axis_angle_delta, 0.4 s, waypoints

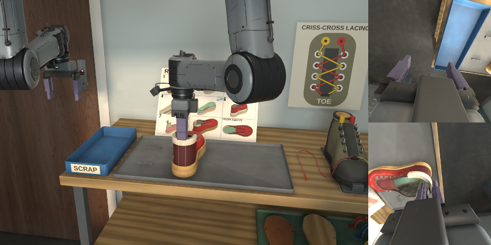R 251 -117 155, 0 0 -100, -100 1 0, 16. L 366 328 225, 0 0 -100, 0 -100 0, 94. Base. Camera -682 -280 548, 92 16 -35, 17 -99 0

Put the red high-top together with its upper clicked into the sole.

right position: 0.0 -0.1 1.4; gripper: 1.6
base: 0.0 0.0 0.0
